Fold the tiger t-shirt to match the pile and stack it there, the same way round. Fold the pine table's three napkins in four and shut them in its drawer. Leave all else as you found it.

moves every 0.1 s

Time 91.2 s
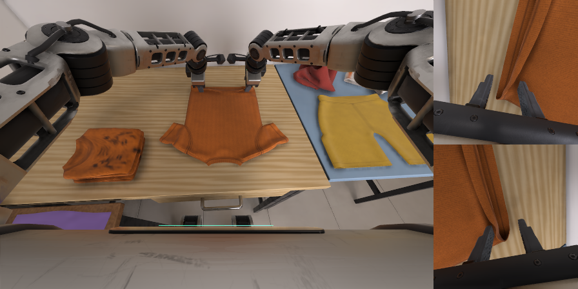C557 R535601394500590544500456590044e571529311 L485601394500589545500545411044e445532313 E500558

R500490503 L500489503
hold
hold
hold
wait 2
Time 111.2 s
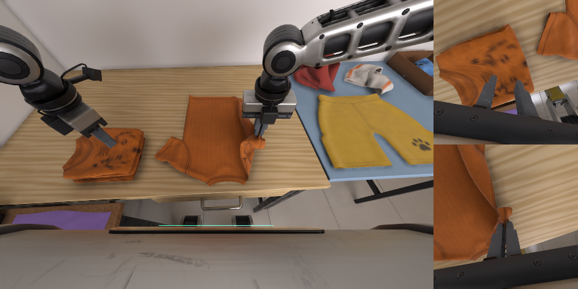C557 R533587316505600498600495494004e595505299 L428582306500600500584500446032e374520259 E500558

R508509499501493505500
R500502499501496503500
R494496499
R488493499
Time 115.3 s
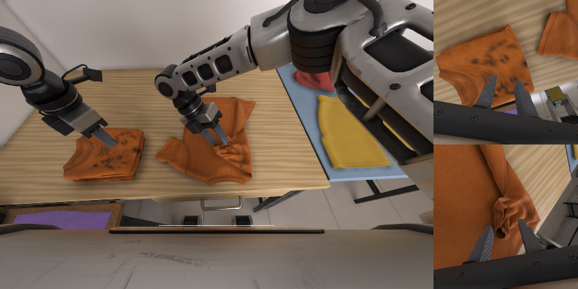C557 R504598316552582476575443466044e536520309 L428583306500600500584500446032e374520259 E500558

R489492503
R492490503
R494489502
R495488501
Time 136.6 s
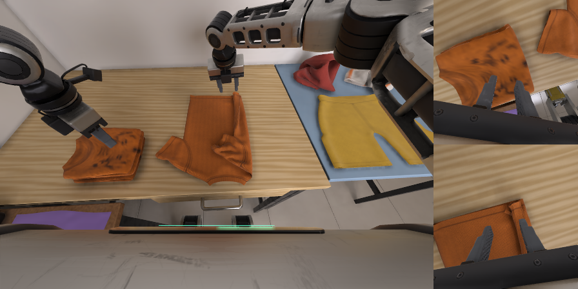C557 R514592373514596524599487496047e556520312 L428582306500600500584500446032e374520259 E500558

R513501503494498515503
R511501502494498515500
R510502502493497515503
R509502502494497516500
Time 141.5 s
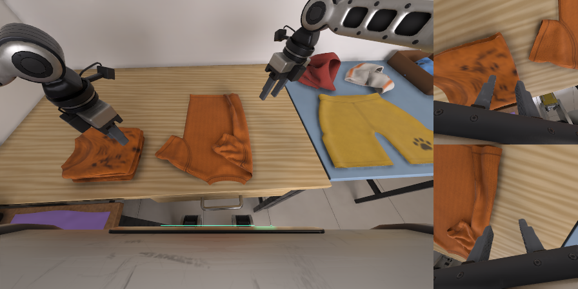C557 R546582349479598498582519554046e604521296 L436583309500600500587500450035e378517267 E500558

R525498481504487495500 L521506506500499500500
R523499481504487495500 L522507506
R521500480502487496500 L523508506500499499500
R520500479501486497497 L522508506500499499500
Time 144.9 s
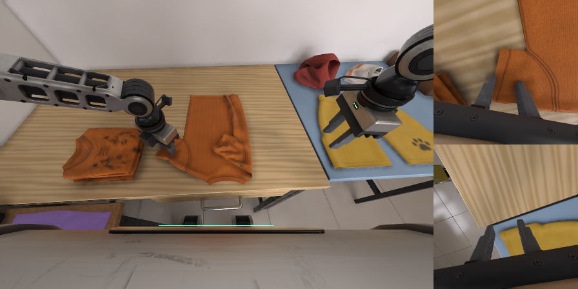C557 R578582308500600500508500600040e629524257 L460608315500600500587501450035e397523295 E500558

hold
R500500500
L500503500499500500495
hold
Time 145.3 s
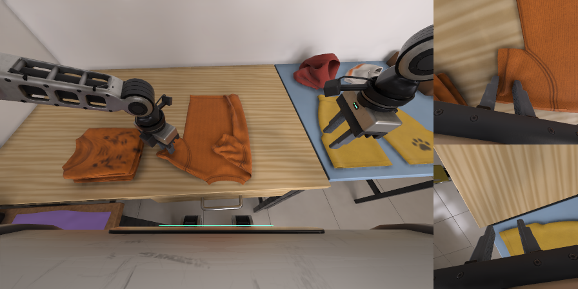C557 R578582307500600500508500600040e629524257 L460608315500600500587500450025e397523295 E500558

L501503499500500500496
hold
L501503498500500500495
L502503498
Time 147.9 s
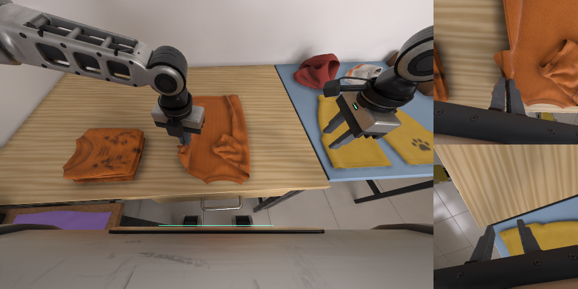C557 R578582307500600500508500600040e629524257 L479591312495600500598505482005e413515304 E500558

L515484500499492505500
L515486500500492505500
L515490499500492504500
L514494499500492504500
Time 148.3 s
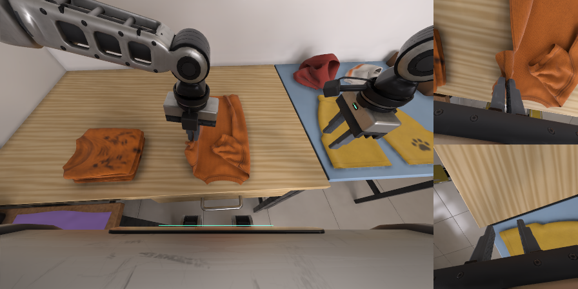C557 R578582307500600500508500600040e629524257 L486585311488599498599512494005e422511307 E500558

L514499499500493505500
L515504500500493506500e528496506
L515508499499493506500e529500506
L515510499500494505500
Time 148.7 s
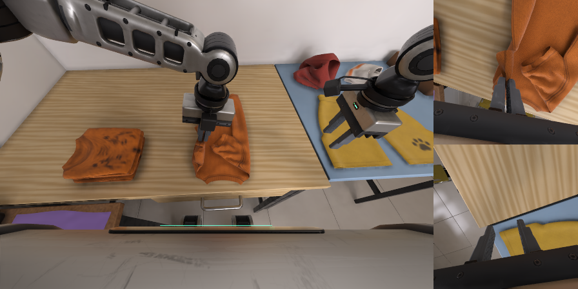C557 R578582307500600500508500600040e629524257 L492587311479598496598521505005e434510310 E500558

L515513499500494505500
L515515500500493506500
L515514499499493506500
L514512499500494505500
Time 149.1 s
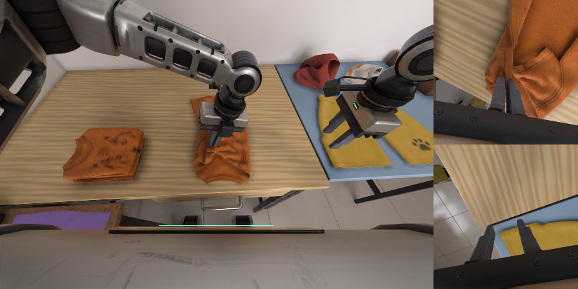C557 R578582307500600500508500600040e629524257 L499593311472596492595529514005e446515312 E500558

L513510499500494505500
L513509499500495505500
L513509499499496504500
L512508500499496504500
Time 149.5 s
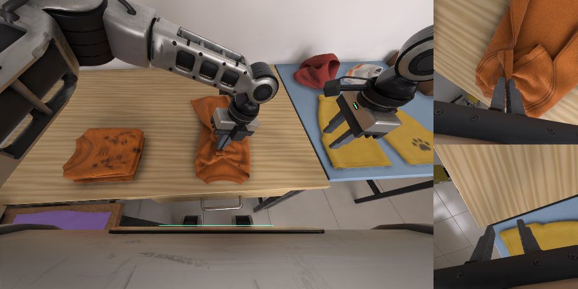C557 R578582307500600500508500600040e629524257 L504597310465593489591536521005e455519312 E500558

L512508499500496504500
L512507499500496504500
L512507500500496505500
L512507500500495505500
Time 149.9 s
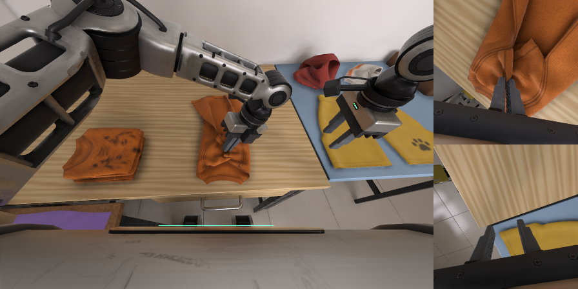C557 R578582307500600500508500600040e629524257 L510600310459590487586543527005e464523310 E500558

L511506499500495504500
L509506498499496504500
L505503499
L502501500
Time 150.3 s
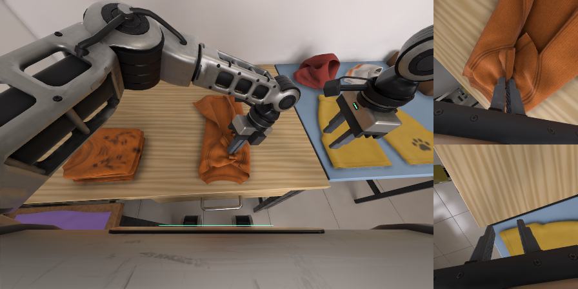C557 R578582307500600500508500600040e629524257 L513602310456588484583547530005e471526308 E500558

hold
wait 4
L501499500500500500505
L501499500500500500515
L502498501
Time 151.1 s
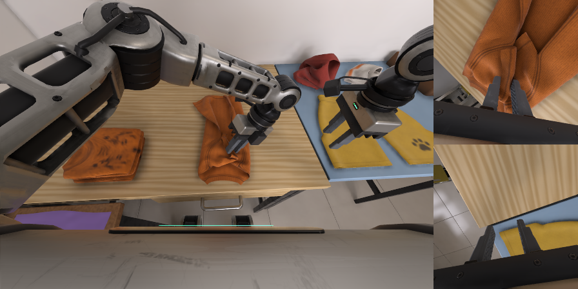C557 R578582307500600500508500600040e629524257 L513602310456588484583547530020e471526308 E500558

L503498501500500500504
L505498501501500499500
L506499502501500497503
L509499503502500496500
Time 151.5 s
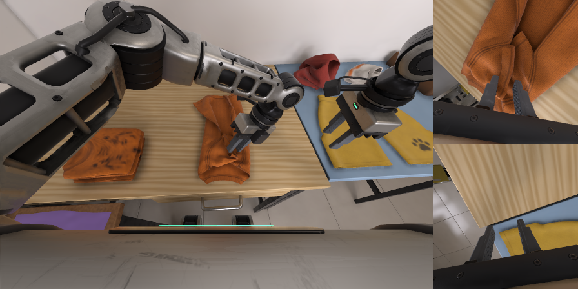C557 R578582307500600500508500600040e629524257 L515601310458589485584545531027e472526308 E500558

L510499504502500495504
L511498503501500495500e504495499
L511498504501500496503e503495498
Re500497499 L509498504502500496500
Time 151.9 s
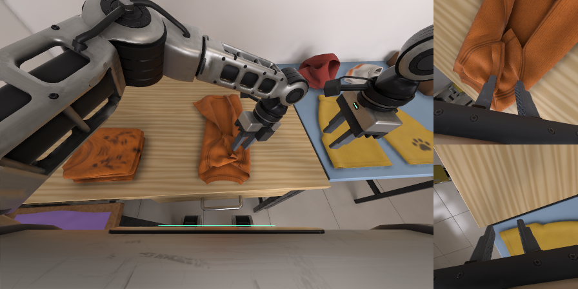C557 R578581307500600500508500600040e629524257 L520600312464592487587538532034e473524308 E500558

R500500500 L506496503502500495500
L504494503501502494500
L502493503501505494504
L501489503501506494500
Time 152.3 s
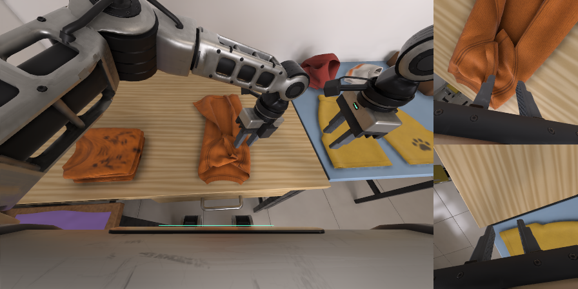C557 R578582307500600500508500600040e629523257 L522598313471595490591530529038e470522309 E500558

L500485502500506494500
L499482502500506494500
L499482502501505494500
L499489501500503496500
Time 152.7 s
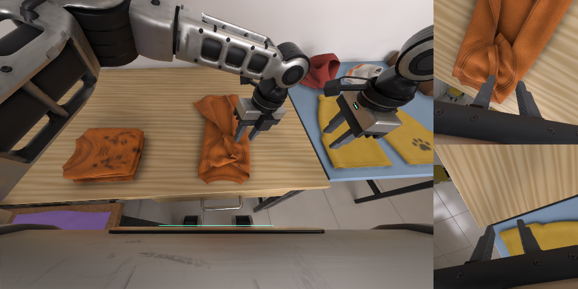C557 R578582307500600500508500600040e629523257 L522591314480598493595521521038e464517310 E500558

L499496500500501499503
L500500500
hold
hold
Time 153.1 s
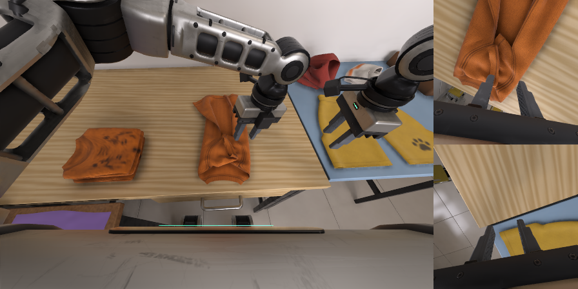C557 R578582307500600500508500600040e629523257 L522590314481598493596520521041e463517310 E500558

hold
L487499516500498499500
L475498532501496498497
L470498538502495497500
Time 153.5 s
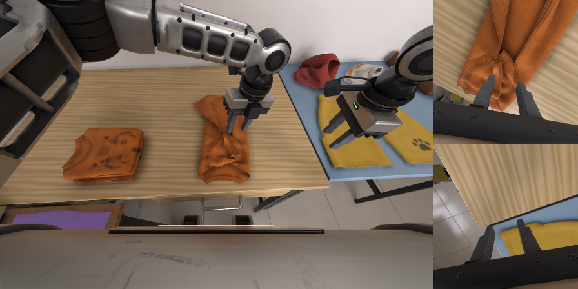C557 R578582307500600500508500600040e629523257 L515589323483598493595518525038e458517311 E500558

L472499536502495497500
L474499535502494497500
L475499534502494497500e481499501
L476499531502495498500e484498500
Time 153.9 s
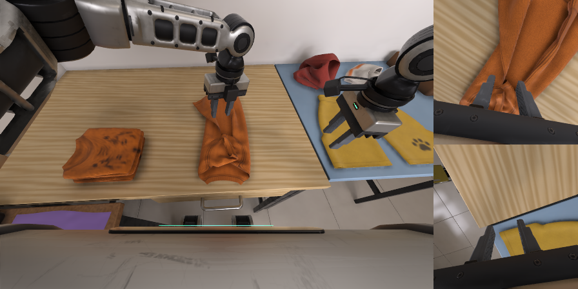C557 R578582307500600500508500600040e629523257 L503589338488599495593513533038e447517312 E500558

L478499529502495498500e486501500
L480499528502495497500e487502500
L481499527502495497500
L483500525502495497500
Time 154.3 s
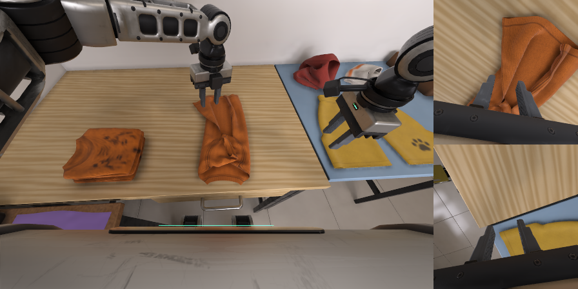C557 R578582307500600500508500600040e629523257 L495589351492600497591508540038e441518312 E500558

L485501523502495497497
L486500521502495498497
L488500519502495498500
L490501517501496498500
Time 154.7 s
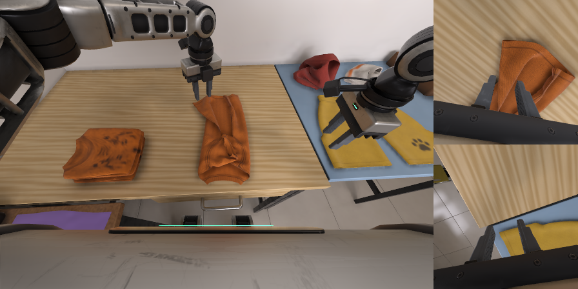C557 R578582307500600500508500600040e629523257 L489589359496600499588504547035e439520312 E500558

L490504516501497498500
L491507515501497499500
L491510514501497499500
L493512512501497499500
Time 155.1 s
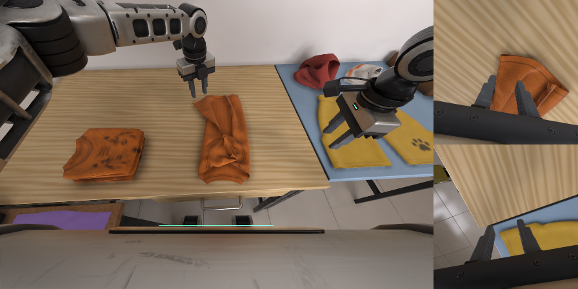C557 R578582307500600500508500600040e629523257 L485592366499600499586502551035e439524312 E500558

L494514511500497499500
L495515510500497499500
L496515508501497499500
L498509504
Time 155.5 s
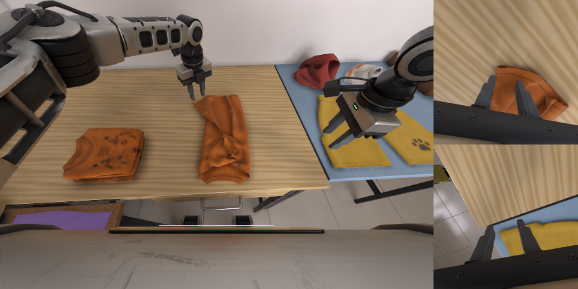C557 R578582307500600500508500600040e629523257 L483598370500600500584500555035e441528313 E500558

L500503501
hold
hold
L500510499
L500519498e502508500
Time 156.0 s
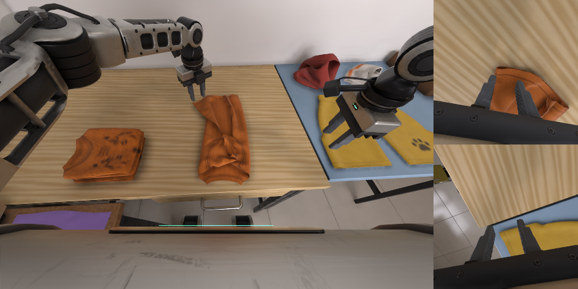C557 R578582307500600500508500600040e629523257 L483600370500600500584500555035e441530313 E500558

L500520498e503507500
L500515499
L499510499
L499507500
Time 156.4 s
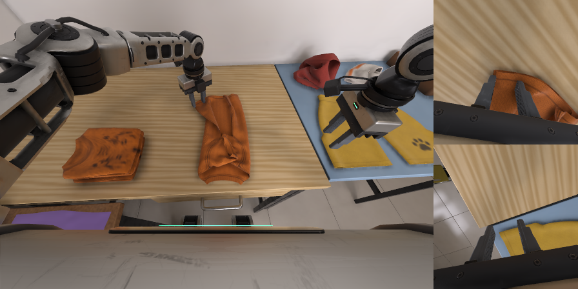C557 R578582307500600500508500600040e629523257 L483607369500600500584500555035e442532312 E500558

L500505500
L501503500
L500503500
hold
L500503500499500500495
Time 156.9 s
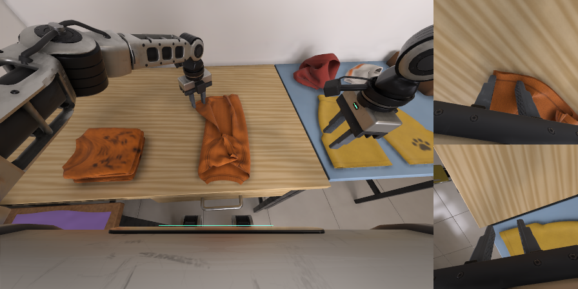C557 R578582307500600500508500600040e629523257 L483608369500600501584500555035e442533313 E500558

hold
hold
hold
L500503499500500500496
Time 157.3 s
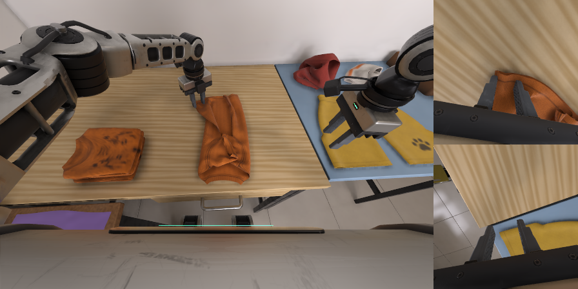C557 R578582307500600500508500600040e629523257 L483608369500600500584500555030e443533313 E500558

hold
hold
hold
L500503499499500501495
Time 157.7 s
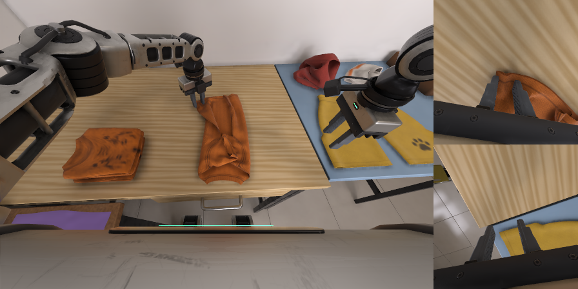C557 R578582307500600500508500600040e629523257 L483608369500600500583499555021e442533313 E500558

hold
L500503500
hold
L500503499500500500496
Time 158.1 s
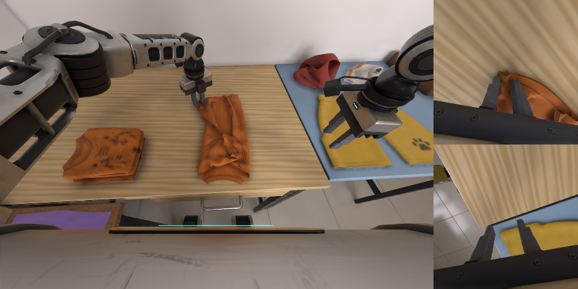C557 R578582307500600500508500600040e629523257 L483608370500600500583500555017e443533313 E500558

hold
L500503500
hold
L500503499500501500495
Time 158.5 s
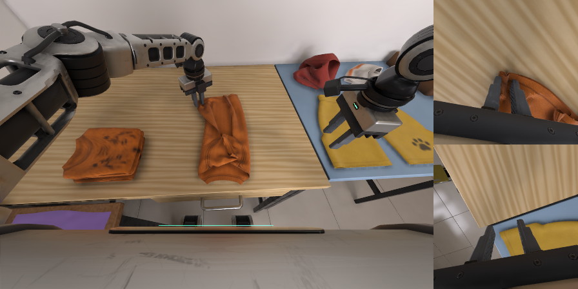C557 R578582307500600500508500600040e629523257 L483608370500600500583500555012e443533313 E500558

L501503500
hold
hold
L500503499499500500494
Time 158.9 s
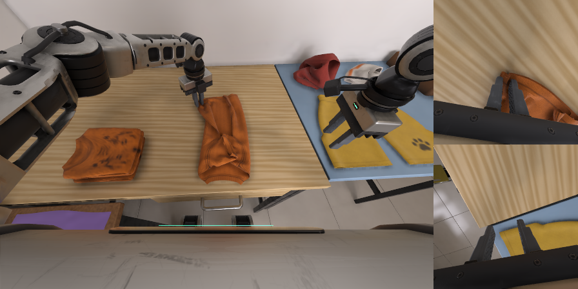C557 R578582307500600500508500600040e629523257 L483608370500600501584499555005e443533313 E500558

L501503500499500500494
hold
hold
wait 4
L504491502501503500500
